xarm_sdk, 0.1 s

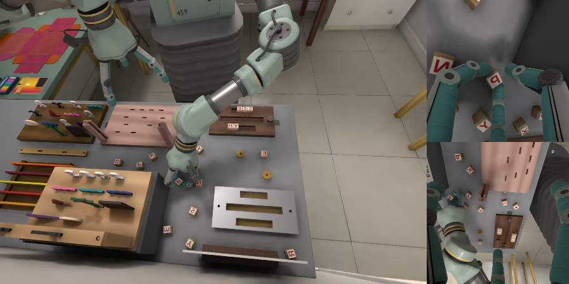R 380 -201 280, 0 0 -100, -77 64 0, 142, tips 0 -82 147, 71 41 147, -71 41 147. L 588 -160 27, 34 -37 -87, 58 -64 50, 25, tips 0 19 145, 18 -9 146, -19 -10 146. Base. Camera 812 -42 640, -49 3 -87, 18 98 -7
right.set_servo_cartesian([380.0, -200.7, 279.8, 179.8, 0.2, -130.0])
right.set_gripper_position(850)
right.move_thumb(0.0, -81.8, 146.7)
right.move_index(70.7, 40.8, 146.7)
right.move_middle(-70.7, 40.8, 146.7)
left.set_servo_cartesian([587.7, -159.8, 27.2, 149.9, -0.1, 42.4])
left.set_gripper_position(147)
left.move_thumb(0.0, 19.3, 145.2)
left.move_index(17.9, -9.1, 145.7)
left.move_middle(-19.0, -10.1, 145.7)
base.move(0.0, 0.0, 0.0)

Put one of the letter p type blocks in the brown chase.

right.set_servo_cartesian([380.1, -200.8, 279.8, 179.8, 0.1, -130.1])
left.set_servo_cartesian([586.8, -159.0, 28.6, 149.9, -0.1, 42.4])
left.set_gripper_position(54)
left.move_thumb(0.0, 18.5, 145.0)
left.move_index(13.6, -7.7, 144.3)
left.move_middle(-14.5, -9.0, 144.2)
base.move(0.1, 0.1, 0.0)
